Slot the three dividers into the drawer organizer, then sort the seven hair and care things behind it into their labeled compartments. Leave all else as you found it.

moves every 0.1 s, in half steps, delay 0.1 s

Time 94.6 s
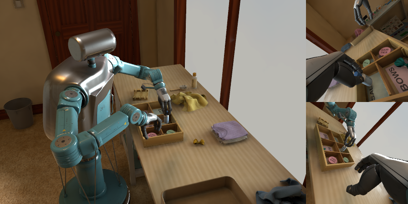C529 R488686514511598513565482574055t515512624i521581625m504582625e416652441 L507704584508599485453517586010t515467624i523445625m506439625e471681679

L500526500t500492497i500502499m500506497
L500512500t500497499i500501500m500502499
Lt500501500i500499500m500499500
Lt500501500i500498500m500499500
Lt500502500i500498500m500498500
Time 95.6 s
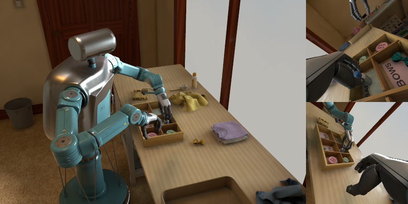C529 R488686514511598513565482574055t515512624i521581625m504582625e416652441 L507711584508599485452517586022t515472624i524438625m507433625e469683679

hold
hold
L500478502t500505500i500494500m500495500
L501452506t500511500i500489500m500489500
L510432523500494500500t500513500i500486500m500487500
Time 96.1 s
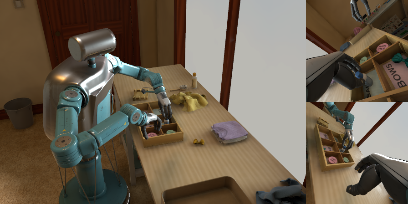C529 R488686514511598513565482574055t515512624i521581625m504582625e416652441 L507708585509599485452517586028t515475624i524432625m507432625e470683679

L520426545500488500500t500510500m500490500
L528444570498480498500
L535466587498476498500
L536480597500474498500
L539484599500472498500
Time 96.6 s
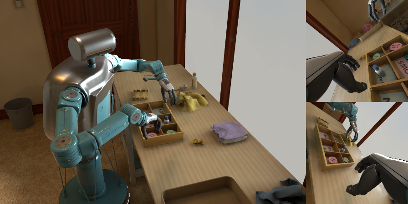C529 R488686514511598513565482574055t515512624i521581625m504582625e416652441 L514694601512598485440519578052t515486624i524420625m507420625e466672689

L538486597500472498500
L540486597500472498500
L541486599500472498500
L539484599500472498500
L538484597500472498500
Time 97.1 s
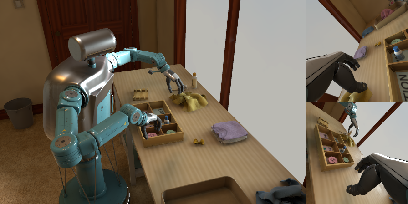C529 R488686514511598514565482574055t515512624i521581625m504582625e416652441 L525690628517598488422520559052t515486624i524420625m507419625e452656702

L538486597500472498500
L539486599500472498500
L539484599500474498500
L538484597500474498500
L540486597500472498500
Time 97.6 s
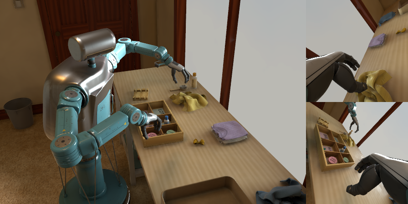C529 R488686514511598513565482574055t515512624i521581625m504582625e416652441 L536685654521598492410522538052t515486624i524420625m507419625e443641706

L540486597500472498500
L539486599500472498500
L539484599500472498500
L538484597500472498500
L540484597502472498500
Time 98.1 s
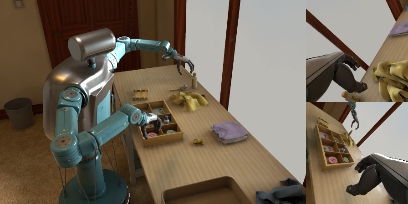C529 R488686514511598513565482574055t515512624i521581625m504582625e416652441 L547681681524597497404524513052t515486624i524420625m507419625e442640706

L540486597502472498500
L540486597502472498500
L540486597500472498500e542548483
L540490597500470498500e549540478
L537500591502472498500
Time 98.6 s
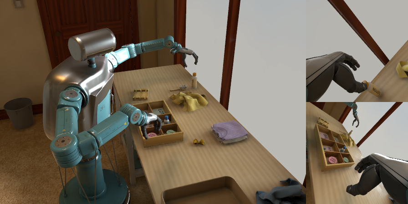C529 R488686514511598513565482574055t515512624i521581625m504582625e416652441 L558677707525597502404525488052t515486624i524420625m507419625e450651703

L527524564502480500500
L516542536
L509538515
L503524504
L500512500
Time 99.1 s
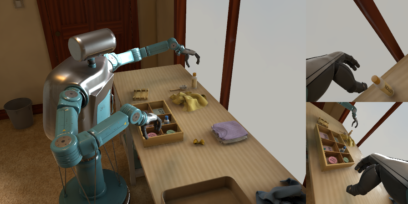C529 R488686514511598513565482574055t515512624i521581625m504582625e416652441 L563684719525597506406525477052t515486624i524420625m507419625e458657699

hold
hold
L508516487
L516534475
L516550475
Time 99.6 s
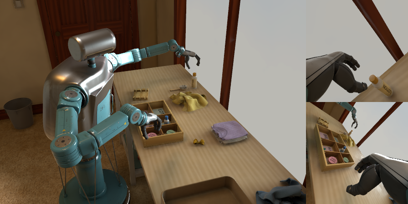C529 R488686514511598513565482574055t515512624i521581625m504582625e416652441 L564687718525597506406526477052t515486624i524420625m507419625e458658699

L511556482
L505558491
L501558496
L500556500
L500550500
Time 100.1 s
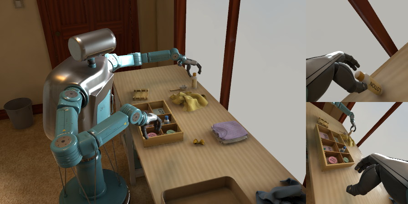C529 R488686514511598513565482574055t515512624i521581625m504582625e416652441 L566702714525597506406526477052t515486624i524420625m507419625e459663697

L500536500
L500522500t500496500i500503501m500503500
L500510500t500493500i500505501m500505500
L500504500i500505500m500505500
L500502500t500495500i500506500m500505500
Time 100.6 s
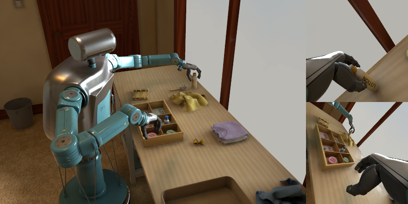C529 R488686514511598513565482574055t515512624i521581625m504582625e416652441 L566709714525597506406526477044t515482624i524423626m507423625e460666696

Lt500496500i500506500m500505500
Lt500496500i500505500m500505500
Lt500496500i500506500m500505500
Lt500499500i500501500m500501500
Lt501494499i500503499m500503499
L500496500t501487497i499505498m500505498
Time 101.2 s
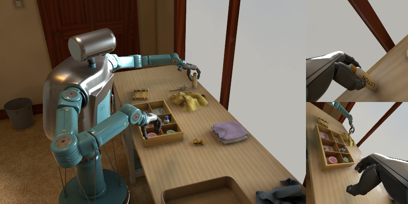C529 R488686514511598513565482574055t515512624i521581625m504582625e416652441 L566710714525597506406526477035t515479625i524430626m507429626e460667696

L498476498t501483496i499508498m499507497
L493450497
L476436488500508498500i499508499m500508498
L456436477500518498500
L435454464500528500500
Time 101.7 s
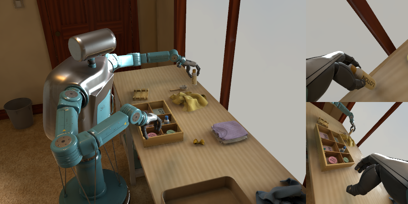C529 R488686514511598513565482574055t515512624i521581625m504582625e416652441 L564701713525597505406526479032t515477624i524431625m506429625e456662699

L423474450500536502500
Re500498500 L417486441498540502500e438364518
L415490439498540500500e446390505
L417490443498538500500
L423490438498538500500
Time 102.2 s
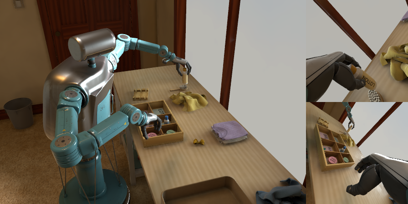C529 R488686514511598513565482574055t515512624i521581625m504582625e416651441 L544694700526597498404526510032t515477624i524431626m507430625e440633706

L429490429498538500500
L434490422500538500500
L438490419500540500500
L440490417498540502500
L441490415498540502500
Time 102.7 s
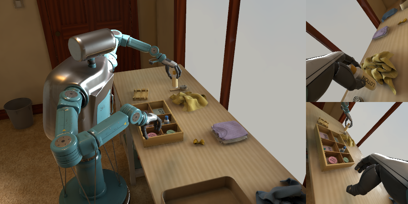C529 R488686514511598513565482574055t515512624i521581625m504582625e416651441 L525691681524596489413526542032t515477624i524431626m507430625e426628706

L443490414500540500500
L447488414500540500500
L451490411498538500500
L457490410498538500500
L462490407498540500500
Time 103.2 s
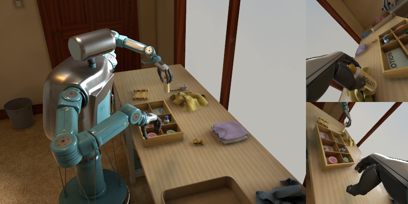C529 R488686514511598513565482574055t515512624i521581625m504582625e416651441 L510689657518597482433526570032t515477624i524431626m507430625e422630707

L470490404500540500500
L476490403500538500500
L480494404500538500500
L483500408498536500500
L488516425498530500500
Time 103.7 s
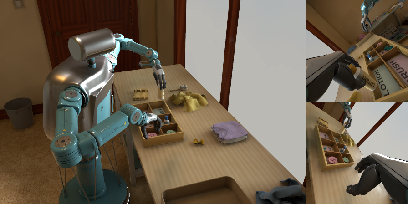C529 R488686514511598513565482574055t515512624i521581625m504582625e416651441 L501686632511597477462526589032t515477624i524431626m507430625e433636707

L491534447500520500500
L495554470500510500500
L495566485
L499568494t502484496
L500562500
